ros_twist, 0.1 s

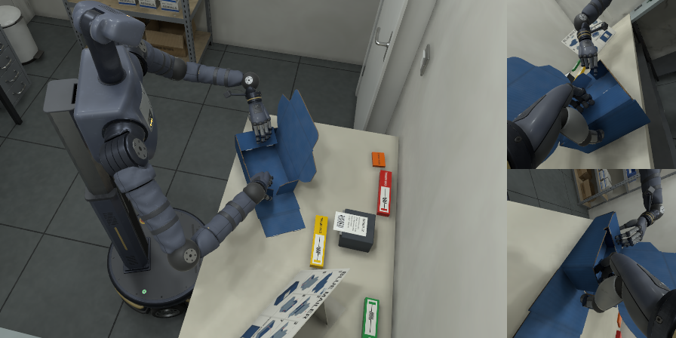R 497 -120 51, 50 6 -87, -13 99 -1, 26, tips 15 18 124, 15 75 125, 6 44 74, -10 40 66, -21 39 59. L 498 133 75, 5 -30 -95, -11 95 -30, 55, tips 15 -10 124, 21 -79 125, 4 -81 124, -12 -77 121, -28 -76 109. Base. Camera 303 -999 1437, 9 58 -81, 99 -15 1

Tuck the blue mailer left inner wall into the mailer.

right_twist: {linear: {x: 0.151, y: 0.014, z: 0.022}, angular: {x: 0.03, y: -0.20, z: 0.00}}
right_gripper: {position: 0.026}
right_thumb: {thumb_x: 0.000, thumb_y: 0.000, thumb_z: 0.000}
right_index: {index_x: 0.000, index_y: 0.000, index_z: 0.000}
right_middle: {middle_x: 0.000, middle_y: 0.000, middle_z: 0.000}
right_ring: {ring_x: 0.000, ring_y: 0.000, ring_z: 0.000}
right_little: {little_x: 0.000, little_y: 0.000, little_z: 0.000}
left_twist: {linear: {x: 0.000, y: 0.000, z: 0.000}, angular: {x: 0.00, y: 0.00, z: 0.00}}
left_gripper: {position: 0.040}
left_thumb: {thumb_x: 0.000, thumb_y: 0.000, thumb_z: 0.000}
left_index: {index_x: 0.000, index_y: 0.000, index_z: 0.000}
left_middle: {middle_x: 0.000, middle_y: 0.000, middle_z: 0.000}
left_ring: {ring_x: 0.000, ring_y: 0.000, ring_z: 0.000}
left_little: {little_x: 0.000, little_y: 0.000, little_z: 0.000}
cmd_vel: {linear: {x: 0.000, y: 0.000}, angular: {z: 0.00}}
